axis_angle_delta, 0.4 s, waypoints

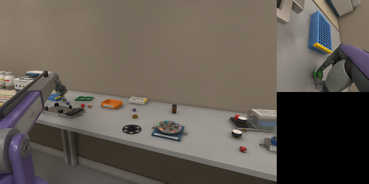R 784 525 27, 31 -25 -92, 61 79 0, 6, tips 15 27 121, 16 62 122, 7 33 80, -8 30 73, -16 31 63. Base. Camera -132 -501 431, 88 38 -27, 40 -92 0

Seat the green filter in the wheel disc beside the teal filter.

position: -1.0 -6.4 5.1; rotation: -0.02 0.02 -1.00 3.1; gripper: 0.0; thumb: 0.1 0.9 -0.3; index: 0.1 -1.0 -0.3; middle: 0.0 -0.1 -0.6; ring: 0.0 -0.2 -0.6; little: 0.0 -0.1 -0.4
base: 0.0 0.0 0.0
